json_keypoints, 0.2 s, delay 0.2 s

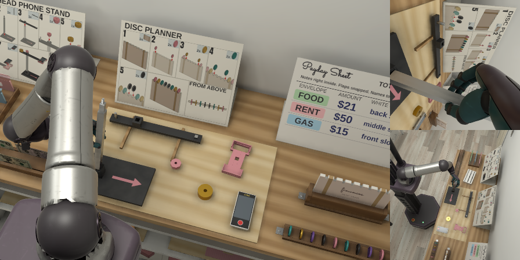R 471 164 183, -5 -87 -50, 99 1 -12, 15, tips 16 32 124, 24 61 125, 7 62 125, -10 43 56, -22 42 51. Base. Camera -233 -294 1359, 57 13 -81, 27 -96 3
{"arm": {"points": [477.3, 268.1, 243.1, 453.8, 164.0, 185.6, 488.5, 164.3, 181.4], "thumb": [16.0, 31.7, 124.3], "index": [23.7, 61.4, 125.2], "middle": [7.0, 62.0, 125.1], "ring": [-10.0, 42.9, 55.7], "little": [-21.8, 41.6, 51.3]}, "base": [0.0, 0.0, 0.000]}

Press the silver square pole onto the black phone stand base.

{"arm": {"points": [451.7, 292.6, 227.7, 441.9, 182.6, 179.8, 462.0, 182.6, 179.8], "thumb": [18.4, 48.5, 119.2], "index": [22.3, 52.8, 122.4], "middle": [6.3, 54.2, 121.9], "ring": [-10.1, 43.1, 55.3], "little": [-21.0, 40.7, 52.0]}}
